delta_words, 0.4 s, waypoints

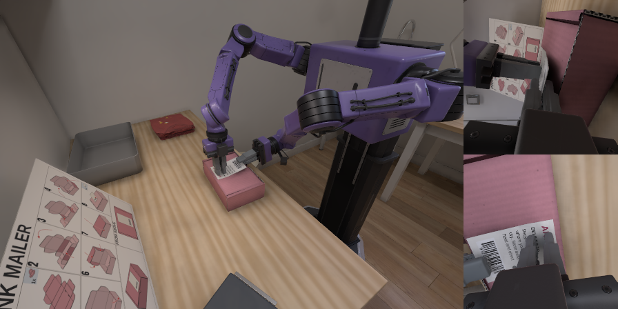R -62 471 589, 0 99 -10, -90 -4 -43, 13. L 12 470 636, -89 17 -43, 16 99 7, 7. Base. Camera 550, -3 57 82, 100 5 0

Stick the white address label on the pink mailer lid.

R down 4 tipaway 0 L right 25 up 3 away 10 tipaway 0 open 7 B500500500
